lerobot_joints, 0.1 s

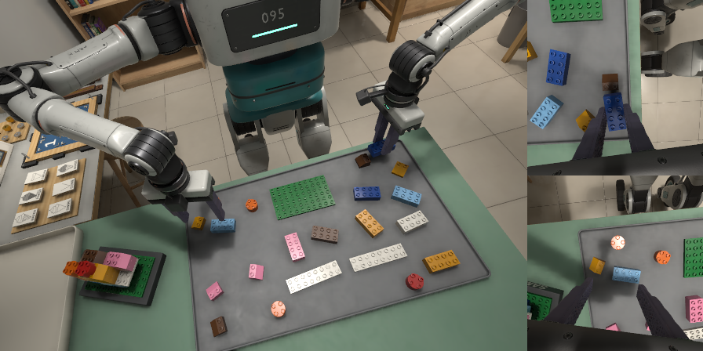R joints 103 60 -107 116 -87 82 -113, 407 -271 881, 0 0 -100, 22 97 0, 80. L joints 108 59 -122 135 85 -72 -9, 315 228 838, 0 0 -100, -99 -11 0, 30. Torso joints 322. Base. Camera 718 -97 1470, -54 -1 -84, 21 97 -15
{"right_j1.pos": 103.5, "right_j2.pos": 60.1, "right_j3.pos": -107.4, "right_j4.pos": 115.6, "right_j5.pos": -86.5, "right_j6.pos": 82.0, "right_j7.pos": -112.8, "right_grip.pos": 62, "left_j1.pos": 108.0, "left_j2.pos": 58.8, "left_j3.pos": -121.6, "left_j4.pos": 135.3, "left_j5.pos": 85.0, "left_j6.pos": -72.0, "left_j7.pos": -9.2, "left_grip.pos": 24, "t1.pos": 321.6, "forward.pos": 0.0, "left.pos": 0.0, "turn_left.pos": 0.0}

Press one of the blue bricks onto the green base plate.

{"right_j1.pos": 103.5, "right_j2.pos": 60.1, "right_j3.pos": -107.4, "right_j4.pos": 115.7, "right_j5.pos": -86.5, "right_j6.pos": 82.1, "right_j7.pos": -112.8, "right_grip.pos": 62, "left_j1.pos": 107.1, "left_j2.pos": 48.9, "left_j3.pos": -116.6, "left_j4.pos": 132.5, "left_j5.pos": 89.0, "left_j6.pos": -72.4, "left_j7.pos": 11.3, "left_grip.pos": 16, "t1.pos": 321.6, "forward.pos": -0.1, "left.pos": 0.0, "turn_left.pos": 0.0}
